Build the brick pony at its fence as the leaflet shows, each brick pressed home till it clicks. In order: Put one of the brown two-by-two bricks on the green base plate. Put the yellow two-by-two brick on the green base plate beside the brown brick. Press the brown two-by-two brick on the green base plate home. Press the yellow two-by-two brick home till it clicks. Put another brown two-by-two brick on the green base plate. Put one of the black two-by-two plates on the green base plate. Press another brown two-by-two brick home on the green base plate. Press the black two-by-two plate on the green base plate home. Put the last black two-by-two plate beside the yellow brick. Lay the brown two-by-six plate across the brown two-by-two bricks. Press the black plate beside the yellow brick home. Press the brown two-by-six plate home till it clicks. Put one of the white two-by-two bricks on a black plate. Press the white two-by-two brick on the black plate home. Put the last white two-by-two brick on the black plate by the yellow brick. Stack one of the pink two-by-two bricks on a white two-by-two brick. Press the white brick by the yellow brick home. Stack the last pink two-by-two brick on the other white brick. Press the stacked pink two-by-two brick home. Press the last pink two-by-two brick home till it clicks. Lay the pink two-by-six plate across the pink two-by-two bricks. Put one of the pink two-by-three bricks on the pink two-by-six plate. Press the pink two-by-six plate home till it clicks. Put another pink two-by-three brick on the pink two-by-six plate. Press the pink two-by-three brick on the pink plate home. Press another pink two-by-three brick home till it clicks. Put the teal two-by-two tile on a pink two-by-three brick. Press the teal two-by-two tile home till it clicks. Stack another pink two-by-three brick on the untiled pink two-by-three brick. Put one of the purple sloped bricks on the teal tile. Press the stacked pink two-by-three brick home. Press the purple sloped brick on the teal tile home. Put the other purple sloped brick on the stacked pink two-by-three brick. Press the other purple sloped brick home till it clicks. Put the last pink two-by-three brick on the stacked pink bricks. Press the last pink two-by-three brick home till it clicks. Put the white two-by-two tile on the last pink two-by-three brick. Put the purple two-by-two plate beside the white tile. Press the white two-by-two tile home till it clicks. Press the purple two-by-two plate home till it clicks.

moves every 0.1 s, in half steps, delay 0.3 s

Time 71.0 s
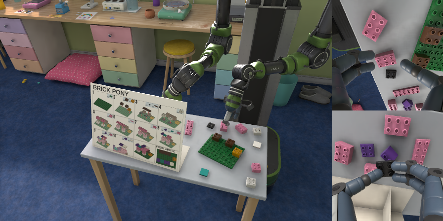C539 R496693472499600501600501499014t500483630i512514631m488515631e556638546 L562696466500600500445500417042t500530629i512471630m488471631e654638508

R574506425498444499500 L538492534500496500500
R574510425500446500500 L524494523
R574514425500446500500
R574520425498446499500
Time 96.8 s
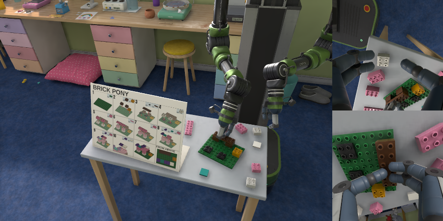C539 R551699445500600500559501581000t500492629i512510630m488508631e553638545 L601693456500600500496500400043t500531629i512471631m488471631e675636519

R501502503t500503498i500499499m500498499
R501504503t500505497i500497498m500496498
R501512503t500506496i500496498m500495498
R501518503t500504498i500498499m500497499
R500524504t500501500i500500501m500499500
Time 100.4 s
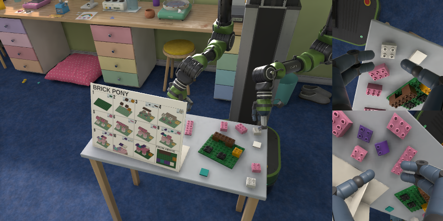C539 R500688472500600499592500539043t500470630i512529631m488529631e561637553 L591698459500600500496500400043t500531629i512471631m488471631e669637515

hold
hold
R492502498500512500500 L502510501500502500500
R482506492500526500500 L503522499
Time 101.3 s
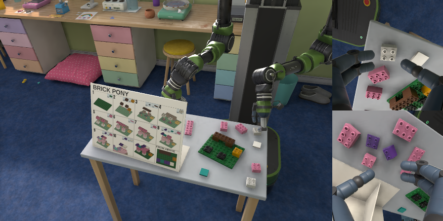C539 R494688472500600500597500524043t500470630i512529631m488529631e558637549 L591701459500600500495500400043t500531629i512471631m488471631e669637515

R458526480499556502500 L502522501t500495500i500505500m500505500
R470534487500540500500 L502512501t500495500i500505500m500505500
R483538493500522500500 Lt500495500i500505500m500505500
R494530499500510500500 Lt500495500i500505500m500505500
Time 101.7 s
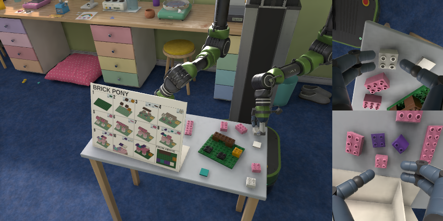C539 R486691468500600500599500486043t500470630i512529631m488529631e551638538 L591707459500600500495501400037t500528629i512473631m488473631e668637514

R500516500 Lt500499500i500501500m500501500
Lt500498499i500502499m500502499
Lt500495497i500504498m500504498
Lt500493496
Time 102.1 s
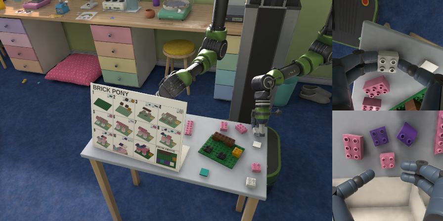C539 R482697466500600499595500468043t500470630i512529631m488529631e547637532 L591709459500600500495500400028t500523630i512478631m488478631e668637514

L500500500m500504498
Li500505498m500505498
Lt500494498
hold
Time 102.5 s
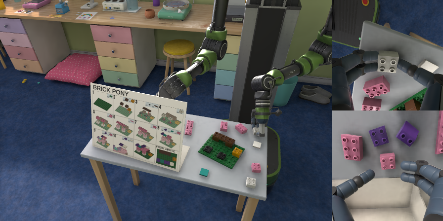C539 R482698466500600499595500468043t500470630i512529631m488529631e547637532 L592709459500600500495500400027t500523629i512478631m488478631e668637514

hold
L499478502
L492456498500502500500
L470436487500508500500
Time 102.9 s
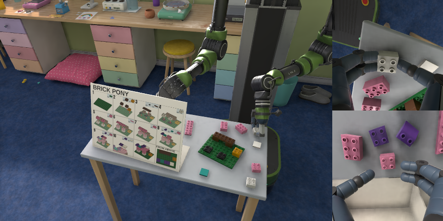C539 R482698466500600499595500468043t500470630i512529631m488529631e547637532 L591709459500600500495500400027t500522629i512478631m488478631e668637514

L444430477500516500500
L421430468500522500500
L409436461501526498500
L400446458503528499500
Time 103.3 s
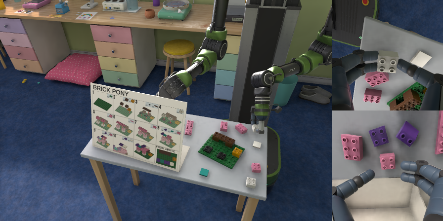C539 R482698466500600499595500468043t500470630i512529631m488529631e547637532 L589702458500600500492500400027t500522629i512478631m488478631e668637514

L396454456503528499500
L392468455502530501500
L390480454502530501500
L391496453502530501500
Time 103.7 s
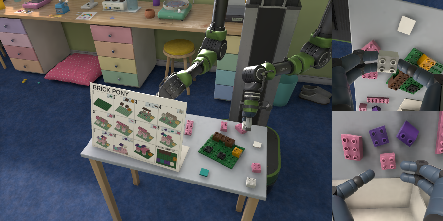C539 R482698466500600499595500468043t500470630i512529631m488529631e547637532 L573692451501600501477501403027t500522629i512478631m488478631e655638508

L391508453502530501500
L394524455500530500500
L400536458499528502500
L413544463499526502500
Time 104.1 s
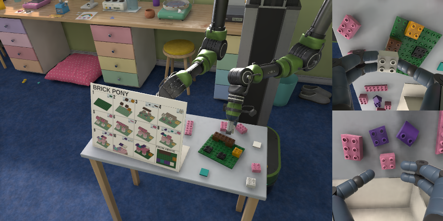C539 R482698466500600499595500468043t500470630i512529631m488529631e547637532 L554689443502600503461503408027t500522629i512478631m488478631e639635499

L430548469501522503500
L454548480
L476546490501508503500
L490532497
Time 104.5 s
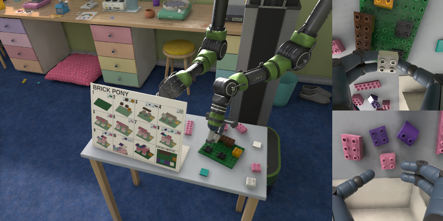C539 R481698466500600499595500468043t500470630i512529631m488529631e547637532 L538695436503600503446504416027t500522629i512478631m488478631e623628490

hold
hold
hold
hold
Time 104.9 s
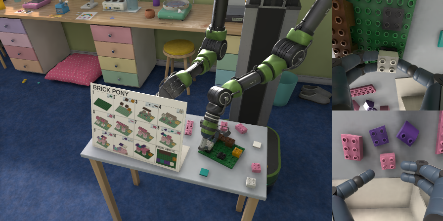C539 R481698466500600499595500468043t500470630i512529631m488529631e547637532 L533703433502600503442504419027t500522629i512478631m488478631e615624486

hold
hold
L504498500
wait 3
L502502501
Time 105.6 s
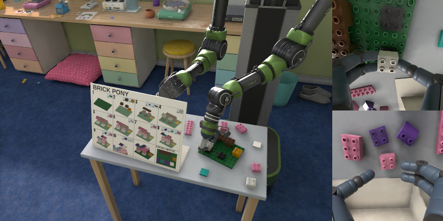C539 R481698466500600499595500468043t500470630i512529631m488529631e547637532 L533703433502600503442503419027t500522629i512478631m488478631e615623486

L501506503497500501500
L501508503
L501508503
L502508501
L502508501
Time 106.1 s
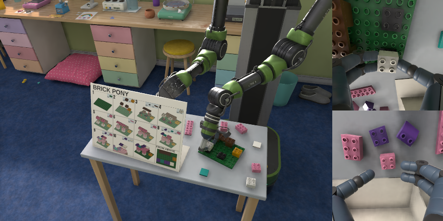C539 R481698466500600499595500468043t500470630i512529631m488529631e547637532 L533703433502600503442503418027t500522629i512478631m488478631e615624486

L502510501
L503512502
hold
L504510500
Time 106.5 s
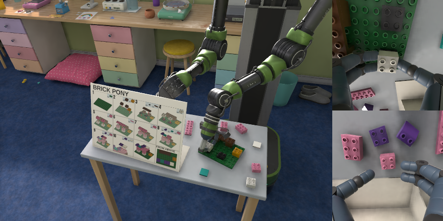C539 R481698466500600499595500468043t500470630i512529631m488529631e547637532 L533705433502600502442502419027t500522629i512478631m488478631e615623486

hold
Lt500496499i500506498m500506498
hold
hold
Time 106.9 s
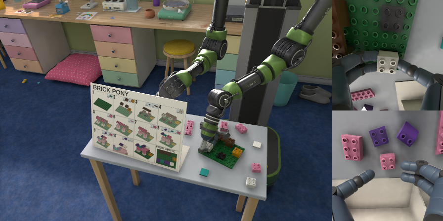C539 R482698466500600499595500468043t500470630i512529631m488529631e547637532 L533705433501600501442502419027t500522628i512478630m488478630e614623486

L504498500
L504492500499500502500
L503492499
L502496501
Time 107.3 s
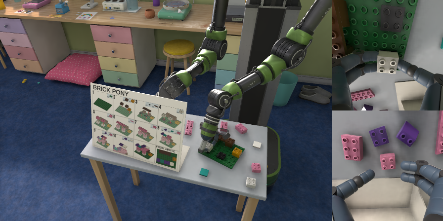C539 R482698466500600499595500468043t500470630i512529631m488529631e547637532 L532706433501600502442502419027t500522628i512478630m488478630e614623486

L502498501
hold
L501500503
L501502503
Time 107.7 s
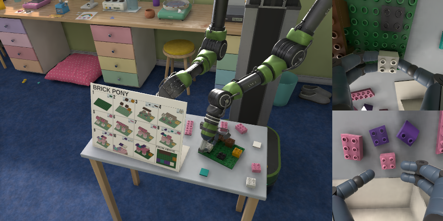C539 R481698466500600499595500468043t500470630i512529631m488529631e547637532 L533705433501600501442501419027t500523629i512479630m488479630e615624486

L501506503
L502508501
L502508501
hold
hold
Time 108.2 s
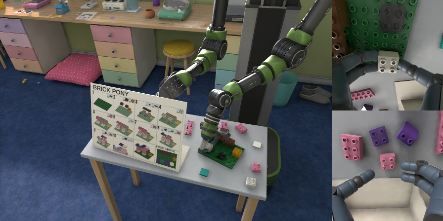C539 R482698466500600499595500468043t500470630i512529631m488529631e547637532 L532705433501600501442501419027t500523629i512479630m488479630e615623486

L503508502
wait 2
L503504502t500497499i500502500m500502500
L503500502t500499500i500500501m500500501
Lt500501500i500499500m500499500
L503496502t500503500i500498500m500498500
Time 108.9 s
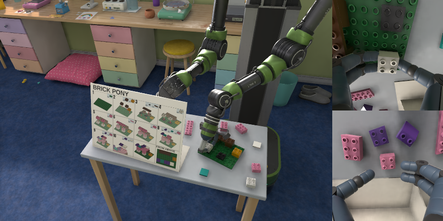C539 R482698466500600499595500468043t500470630i512529631m488529631e547637532 L532706433500600501442501419027t500523629i512479629m488479630e615623486

L503484502t500503500i500497500m500497500
L503470502t500499500i500500501m500500501
L502464501t500496499i500503500m500503500
L502468501500502500500t500493498i500505499m500505499
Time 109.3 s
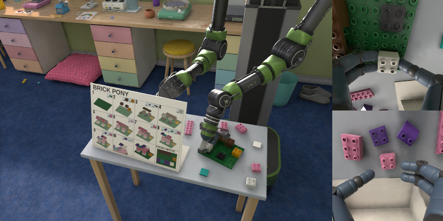C539 R481698466500600499595500468043t500470630i512529631m488529631e547637532 L532705433501600501442501419031t500525629i512477630m488477630e615623486

L503478499t500496501i500505500m500505500
L501488498499502502500t500497501i500504500m500505500
Lt500497502i500504501m500504501
Lt500496500i500504500m500505500
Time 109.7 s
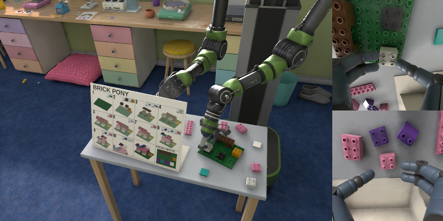C539 R482698466500600499595500468043t500470630i512529631m488529631e547637532 L532700433501600501442501419024t500521628i512479630m488479630e616624487

Lt500495500i500505500m500505500
Lt500495500i500505500m500505500
Lt500495500i500505500m500505500
L502500501t500495500i500505500m500505500
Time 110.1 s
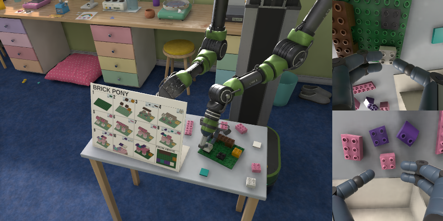C539 R481698466500600499595500468043t500470630i512529631m488529631e547637532 L532699433500600501441501419015t500517629i512484630m488485631e617625487

Lt500495500i500505500m500505500
L502500501t500495500i500505500m500505500
L503502502t500495500i500505500m500505500
L503504502t500499499i500501499m500501499
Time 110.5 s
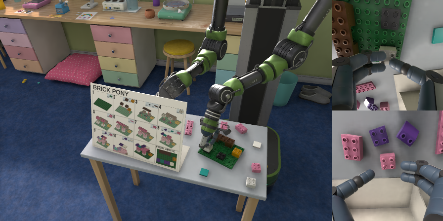C539 R481698466500600499595500468043t500470630i512529631m488529631e547637532 L532700433500600501441501419003t500511629i512490630m488491631e617625487

L503510502t500496498i500503499m500503499
L503516502t500494497i500504498m500504498
L503518502t500494497m500505498
L507524504
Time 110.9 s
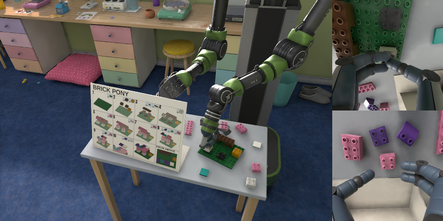C539 R481698466500600499595500468043t500470630i512529631m488529631e547637532 L532700433500600501441501419000t500506629i512494630m488495630e617625487

L509528505i500503499
L509528505
hold
Li500502501
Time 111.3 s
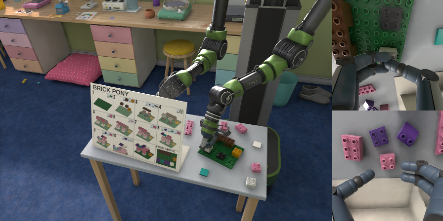C539 R482698466500600499595500468043t500470630i512529631m488529631e547637532 L532702433499600500441500419000t500503627i512496628m488497628e617624487

hold
R500500500
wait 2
L504504500
L503486499
L501474498
L504468498m500502500
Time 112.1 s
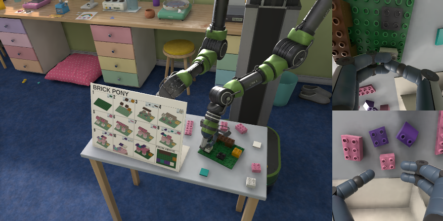C539 R482698466500600499595500468043t500470630i512529631m488529631e547637532 L532702433499600500441499419000t500503627i512497627m488497627e617624487

L520470482500494500500t500504500i500496500m500496500
L539480460498488499500t500517502i500485501m500485501
L558486437500482500500t500524502i500481501m500480501
L570488420500480500500t500522501i500480501m500478501
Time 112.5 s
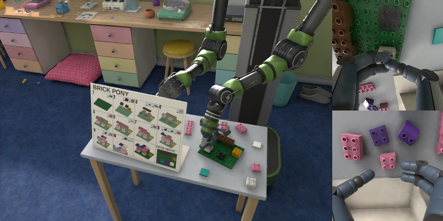C539 R481698466500600499595500468043t500470630i512529631m488529631e547637532 L532700433500600501441501419000t500504628i512496629m488497630e617625487

L578488414500478500500i500486500
L580486410498476499500
L581486408498476499500i500496500
L581486408498476499500
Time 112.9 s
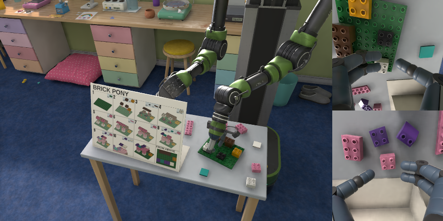C539 R482698466500600499595500468043t500470630i512529631m488529631e547637532 L540697424500600501448501414029t500525630i512479630m488479631e621626485

L581486408500476500500
L579490412500476500500
L572496420500478500500
L563506432498482499500
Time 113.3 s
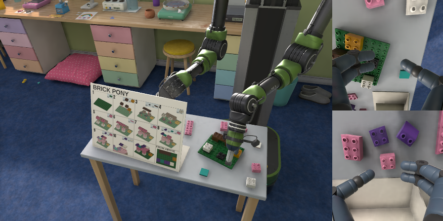C539 R482698466500600499595500468043t500470630i512529631m488529631e547637532 L553695408500600500460500408043t500531629i512471630m488471631e625626480

L542520455498488499500
L523530476
L510526492
hold
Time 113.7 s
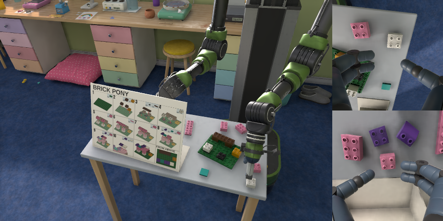C539 R482698466500600499595500468043t500470630i512529631m488529631e547637532 L565694394500600501473501404043t500531629i512471630m488470631e628625475

hold
hold
hold
L503508502
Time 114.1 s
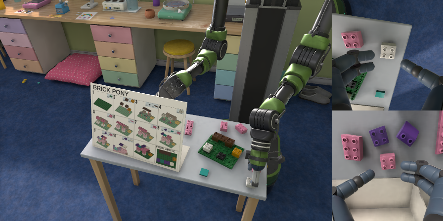C539 R482698466500600499595500468043t500470630i512529631m488529631e547637532 L568698391500600500475500403043t500531629i512471630m488470631e627624472

L502518501500502500500
L502530501
L502536501499504502500
L502536501
L502532501t500496500i500504500m500504500
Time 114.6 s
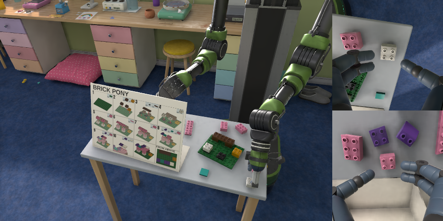C539 R482698466500600499595500468043t500470630i512529631m488529631e547637532 L568700391500600500475500403043t500531629i512471630m488470631e627624472

L502526501t500495500i500505500m500505500
L502520501t500495500m500505500
L502512501t500495500i500505500m500505500
L502504501t500495500i500505500m500505500
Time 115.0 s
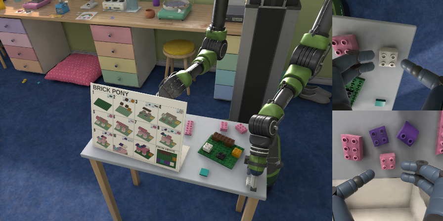C539 R482698466500600499595500468043t500470630i512529631m488529631e547637532 L568706391500600500473500404042t500530629i512471630m488471631e626623471

Lt500495500i500505500m500505500
Lt500499500i500500501m500501500
Lt500497498i500501499m500502499
Lt500495497i500503498m500503498
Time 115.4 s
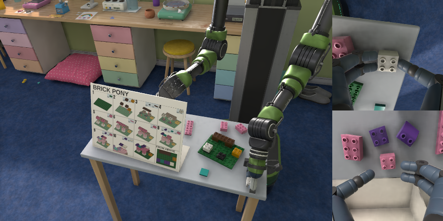C539 R481698466500600499595500468043t500470630i512529631m488529631e547637532 L568709391500600500473500404029t500524629i512477630m488477631e625622470

Lt500494497i500505498m500504498
hold
Lt500494497m500505498
hold
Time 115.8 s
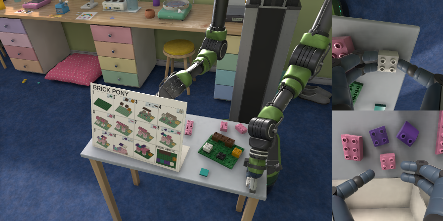C539 R482698466500600499595500468043t500470630i512529631m488529631e547637532 L568709391500600500473500404027t500522629i512478630m488478630e625622470

Lt500494498
hold
L501488503
L499468506500502500500
L486456524500506500500
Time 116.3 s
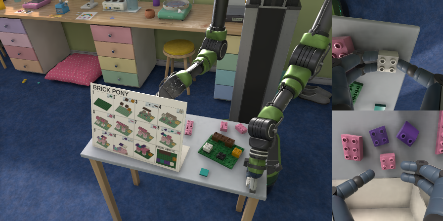C539 R482698466500600499595500468043t500470630i512529631m488529631e547637532 L568709391500600500473500404027t500522628i512478630m488478630e626622470

L465456552501516498500
L447464578503524499500
L437474593503528499500
L433480600503530499500
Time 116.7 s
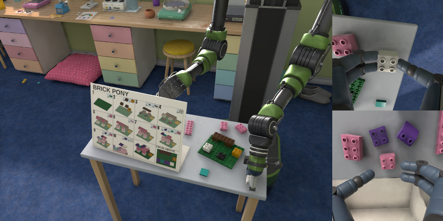C539 R482698466500600499595500468043t500470630i512529631m488529631e547637532 L568705392500600500472500404027t500522629i512478630m488478630e627623472

L432486601504532498500
L436488594503530499500
L442496587503528499500
L455506569503522499500
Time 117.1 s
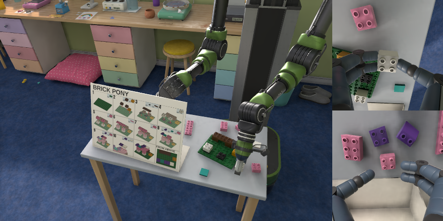C539 R482698466500600499595500468043t500470630i512529631m488529631e547637532 L558700406501600501458501409027t500522629i512478630m488478630e627627479

L468520546
L483522525502508501500
L495518513
hold
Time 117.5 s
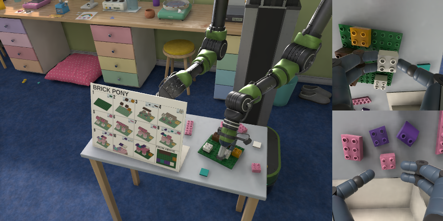C539 R481698466500600499595500468043t500470630i512529631m488529631e547637532 L547699421502600502444503417027t500522629i512478630m488478630e625628485

L502502504500500500500
hold
L502498501
hold
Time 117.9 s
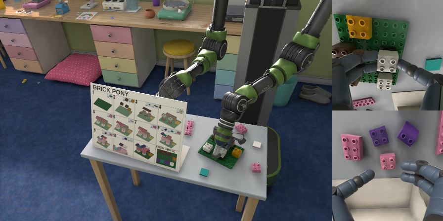C539 R481698466500600499595500468043t500470630i512529631m488529631e547637532 L545703424502600503441503419027t500522629i512478630m488478630e624627485

L502502501499500502500
L502506501
L503508502
L502508501
L502508501t500495498i500505498
